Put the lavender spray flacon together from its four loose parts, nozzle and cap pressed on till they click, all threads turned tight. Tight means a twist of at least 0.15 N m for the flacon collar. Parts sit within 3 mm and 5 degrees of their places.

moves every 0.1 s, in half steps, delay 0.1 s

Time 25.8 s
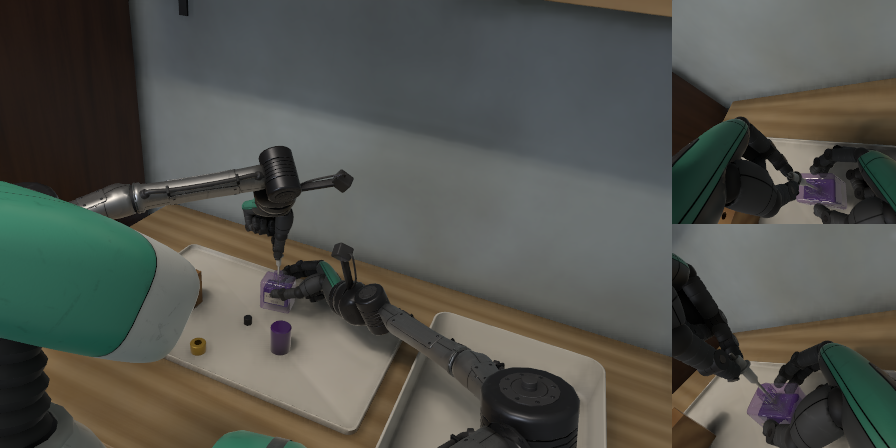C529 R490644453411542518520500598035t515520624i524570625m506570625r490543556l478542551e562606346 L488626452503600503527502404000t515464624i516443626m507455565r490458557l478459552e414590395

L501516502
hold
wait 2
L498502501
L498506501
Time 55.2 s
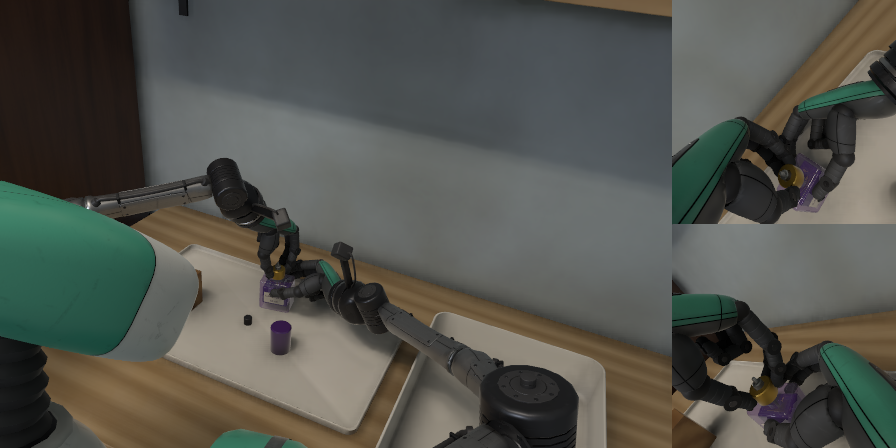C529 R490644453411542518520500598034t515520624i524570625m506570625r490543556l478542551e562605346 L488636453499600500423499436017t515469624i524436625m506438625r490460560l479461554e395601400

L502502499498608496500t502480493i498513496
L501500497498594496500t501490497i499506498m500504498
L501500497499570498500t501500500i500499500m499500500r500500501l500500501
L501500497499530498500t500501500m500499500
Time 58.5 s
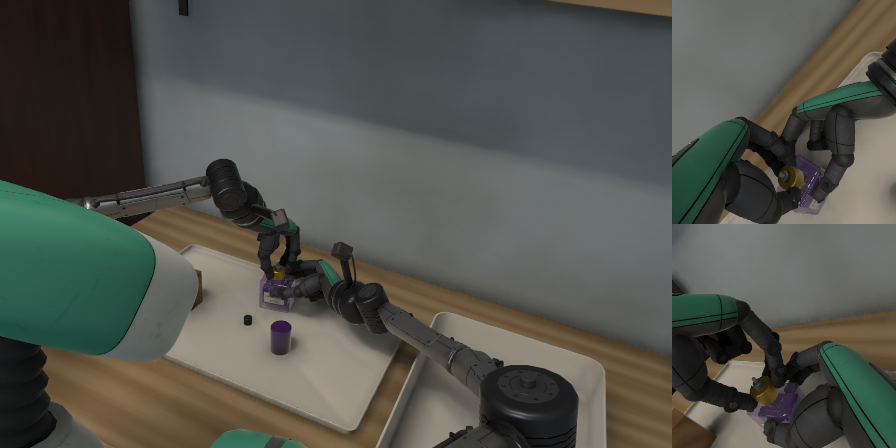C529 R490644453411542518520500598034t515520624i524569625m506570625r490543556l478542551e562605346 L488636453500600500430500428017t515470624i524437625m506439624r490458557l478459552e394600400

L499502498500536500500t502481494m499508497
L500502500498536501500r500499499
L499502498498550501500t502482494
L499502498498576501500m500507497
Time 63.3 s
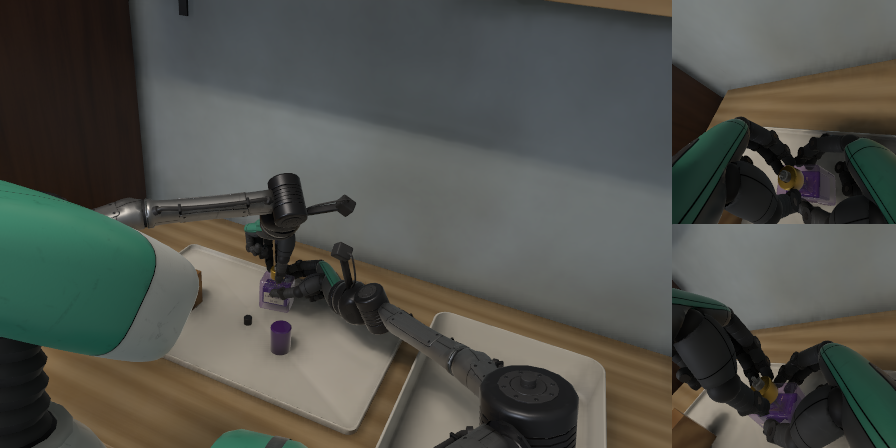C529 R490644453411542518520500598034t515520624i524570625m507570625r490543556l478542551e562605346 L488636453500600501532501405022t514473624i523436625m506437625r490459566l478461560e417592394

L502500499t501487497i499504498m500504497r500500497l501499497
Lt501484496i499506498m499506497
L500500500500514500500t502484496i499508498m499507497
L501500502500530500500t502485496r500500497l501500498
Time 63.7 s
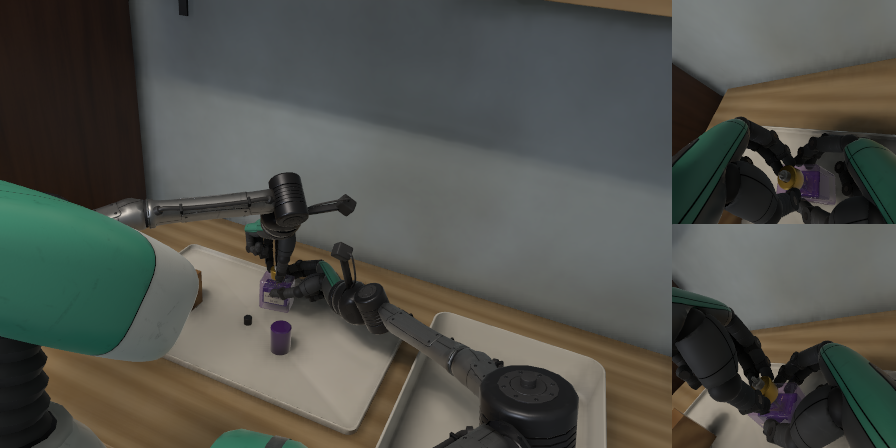C529 R490644453411542518520500598034t515520624i524570625m507570625r490543556l478542551e562605346 L488636453500600500532500405019t515471623i523436625m506438624r490459563l479460557e417592394

L499500503500560500500t502485496i499509497m500508497l501499498e436496519
L501500502499588498500r500500497l501500498
L500500500499608498500t502482495i499510497m500508497r500500497l500500498
L500500500499616498500t502479494i498511497m500509497l500500498e417526517
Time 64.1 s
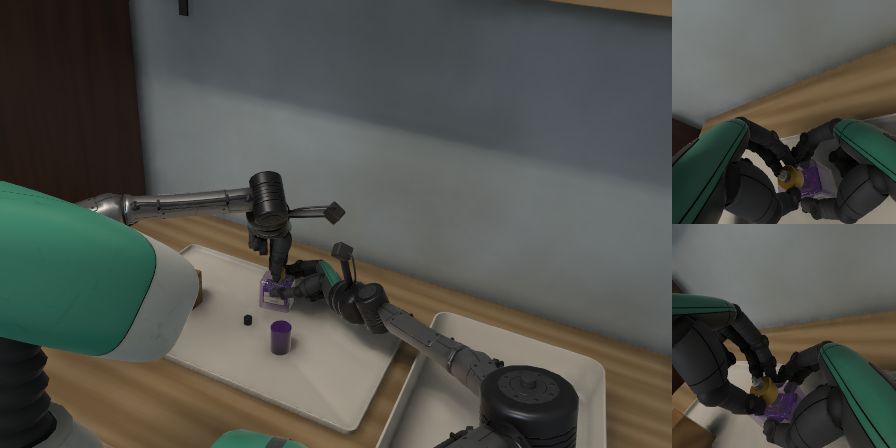C529 R490644453411542518520500598034t515521624i524570625m507570625r490543556l478542551e562605346 L488636453499600500495500400018t515471624i524437625m506439624r490459561l479460555e407592397

L500500500499614498500t502477492i498512496m500510496r500499497l500500498
L500500500499610498500l500499498
L500500500499606498500t502479492r500499498
L499502498499606498500t502480493r500499498
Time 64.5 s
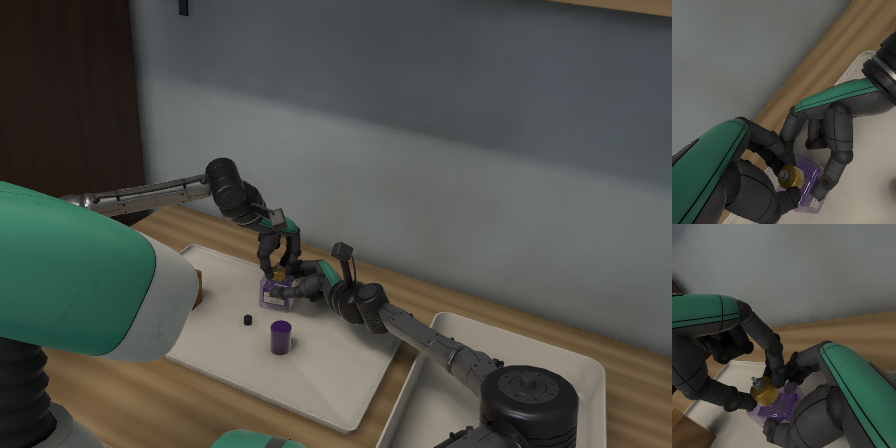C529 R490644453411542518520500598034t515520624i524569625m507570625r490543556l478542551e562605346 L488636453499600500420499440017t515470624i524436625m506439625r490459558l478460552e395601400

L499502498499598498500t501488497i499508498m500506498r500499499
L501502497499576498500t500498500i500501500m500501500r500500501
L499502498499544498500t500501500i500499500m500499500l500501501
L499502498500502500500t500501500i500498500m500499500e498494501
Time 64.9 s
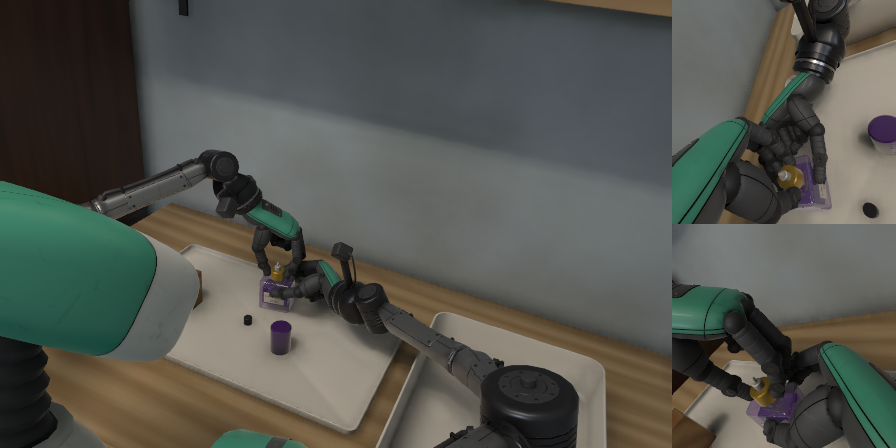C529 R490644453411542518520500598034t515520624i524569625m507570625r490543556l478542551e562605346 L489636453500600500400500495019t515471624i524436625m506438625r490458557l478459552e405604399

L497500499501462502500t500501500i500498500m500498500
L497500499501426502500t500502500i500497500m500498500
L498500501501404502500t501504500i500496500m500494500r500500502l501500502
L500500500500396500500m500493499r500500503
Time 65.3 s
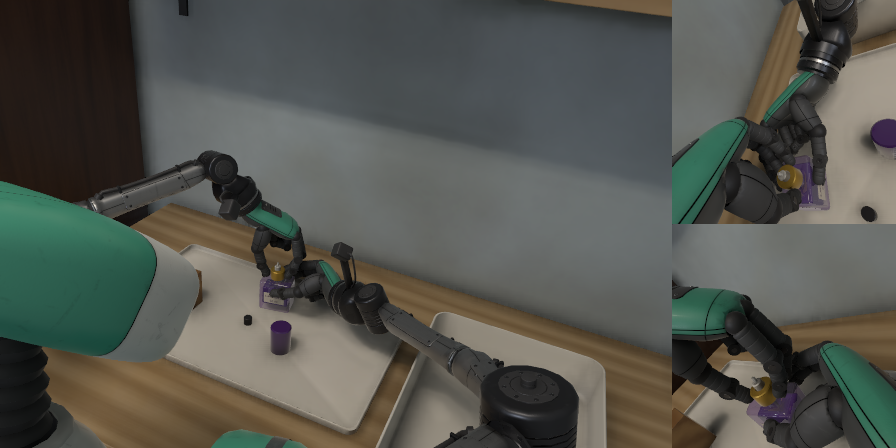C529 R490644453411542518520500598034t515520624i524569625m507570625r490543556l478542551e562605346 L488636453500600500406500465024t515473624i524433625m506435626r490459558l478460553e396602400

L502498499500396500500m500495500r500501504l501501505e497454495
L502498499500390500500t500501500m500499500r500500504
L503498501501384502500t500497500i500502500m500502500r500501505l500501505
L501500502501382502500t500495500i500505500m500505500e583470483
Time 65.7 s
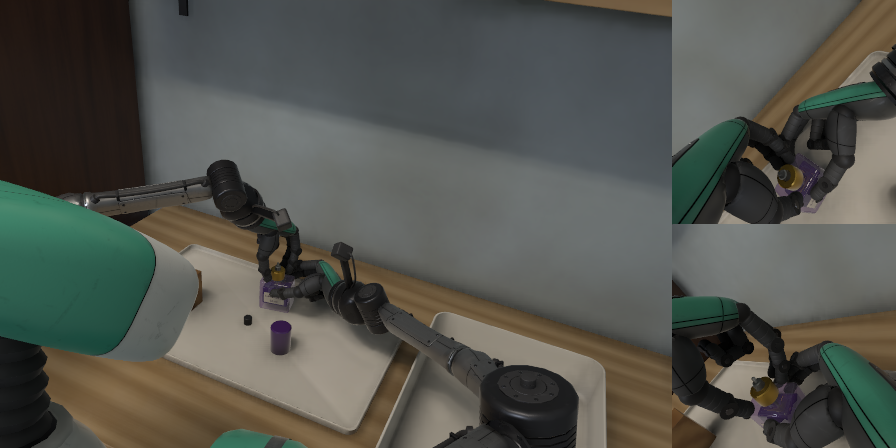C529 R490644453411542518520500598034t515520624i524569625m507570625r490543556l478542551e562605346 L488636453500600499446499416031t515476624i524430625m506429625r490459562l479461557e396595399

L501498502501388502500i500505500m500505500
L500498500501410502500t500496500i500505500m500505500r500500501
L502498499502440504500t500501500i500505500m500505500e566514480
L500500500501482502500t501498500i500501500m500501500
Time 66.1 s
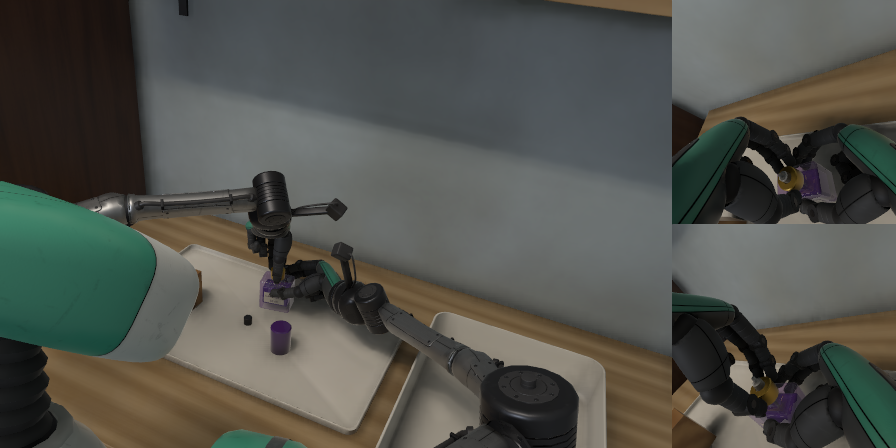C529 R490644453411542518520500598034t515521624i524570625m507570625r490543556l478542551e562605346 L488636453501600500523500403022t514473624i524436625m506435625r490460566l479461560e415592395

L500500500499522503500t501490498i499504499m500503499r500500499l500499498
L498502501498562501500t502481495i498507497m500506497r500500497l501500497
L498502501500592500500t502481494i498508497m500507497
L498500501499610498500t501480493i499510496m500508496r500500497l501499497e406516520
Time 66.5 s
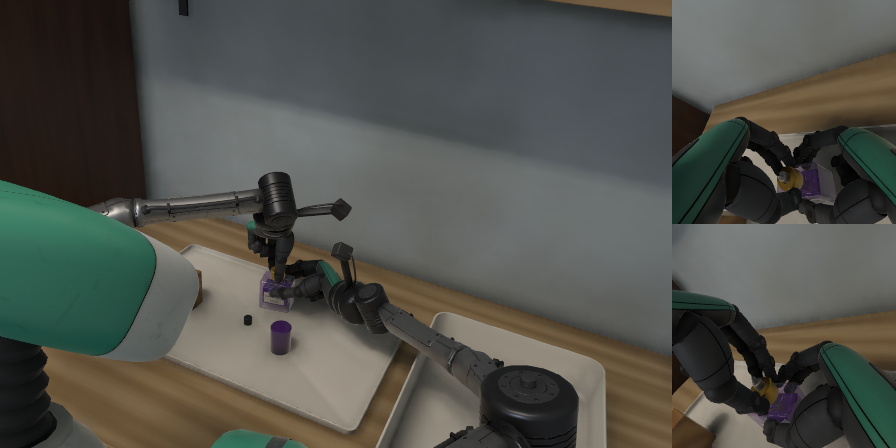C529 R490644453411542518520500598034t515521624i524570625m507570625r490543556l478542551e562605346 L489636453500600500501500400018t515471624i523437625m506438625r490460564l479461558e406594398

L498500501499618498500t501478492i499511496r500500497l501499497
L498500501499618498500t501478492m499509496
L498500501501614497500r500500497l500500498
L498500501499610498500i498512496r500500497l500500498e504532503
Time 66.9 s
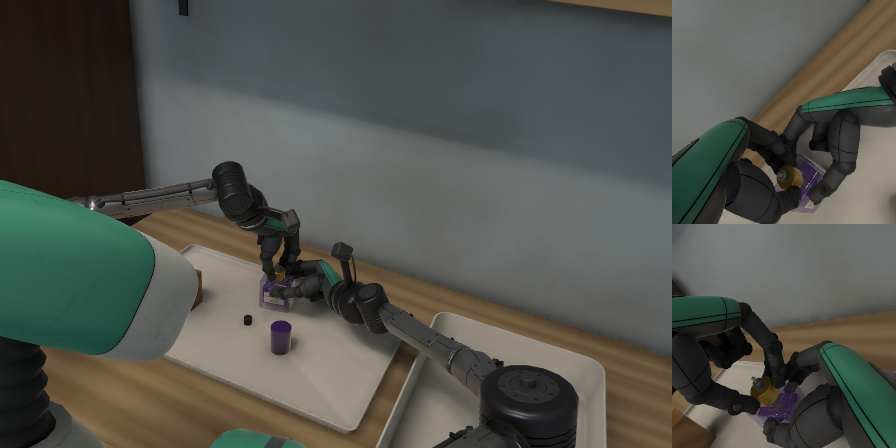C529 R490644453411542518520500598034t515520624i524570625m507570625r490543556l478542551e562605346 L489636453499600500437499423017t516470624i524437625m506437624r490460561l479460555e396598400

L498500501499608498500t501480493m500509496
L500500500498592496500t500491497i499506498m500504498r500499500
L500500500498570496500t500501500i499500500m501500500r500500502l500500501
L500500500499532498500t500501500i500499500m500499500
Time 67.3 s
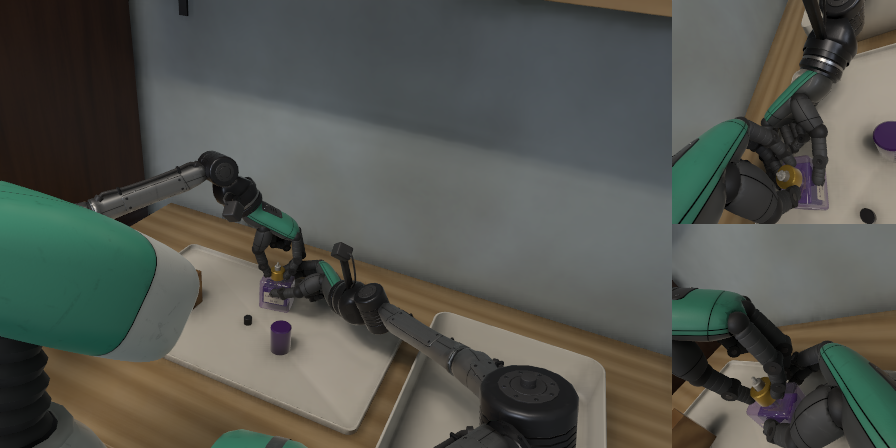C529 R490644453411542518520500598034t515520624i524570625m507570625r490543556l478542551e562605346 L489636453500600500401500489018t515470624i524437625m505437624r491460559l479460553e404604399

L500500500500490500500t500501500i500498500m500498500e487492501
L498500501500448500500t500501500i500498500m500498500
L498498501500418500500t500503500i500497500m500497500
L500498500500402500500i500497500m500497500
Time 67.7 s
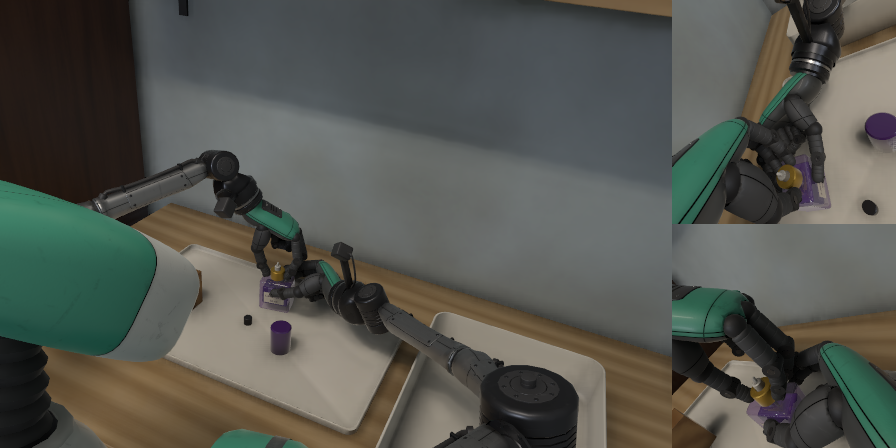C529 R490644453411542518520500598034t515521624i524570625m507570625r490543556l478542551e562605346 L488636453500600500403500476023t516472624i524434625m506435624r491460561l479460554e397602400

L502498499500396500500
L502498499500394500500t500502500m500498500r500500502l500500502e506452495
L502498499500388500500i500499500l500501504
L502498499501384502500
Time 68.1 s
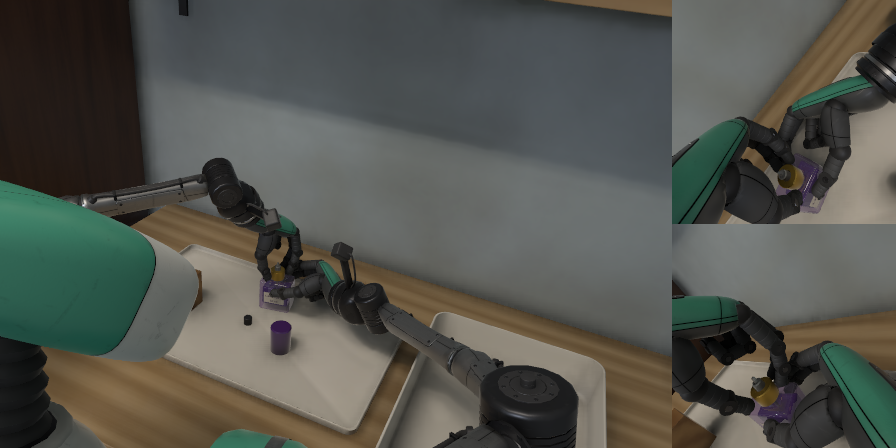C529 R490644453411542518520500598034t515520624i524570625m507570625r490543556l478542551e562605346 L488636453500600500443500418028t515475624i524431625m506432624r491460561l479460555e397594399

L502500499501384502500m501499500r500500502e591474482
L503498501501394502500t500498501i500503500m501502501r499500504l500500502
L502498499501418502500t500496501i500504500m500503501e585506478
L499500498499444503500i500504500m500504500
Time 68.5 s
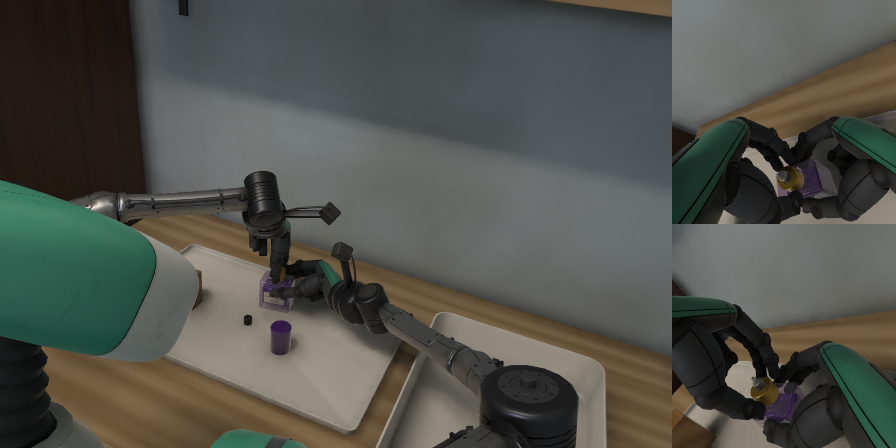C529 R490644453411542518520500598034t515521624i524570625m507570625r490543556l478542551e562605346 L488636453501600500515500401028t515475624i524432625m507432625r490460565l479461559e413592395

L499502498499472503500t500499500i500505500m500505500
Li500504500m500505500
Lt500497499i499500500m500499500
Lt501488497i499502499m500502498r500500499l501500499
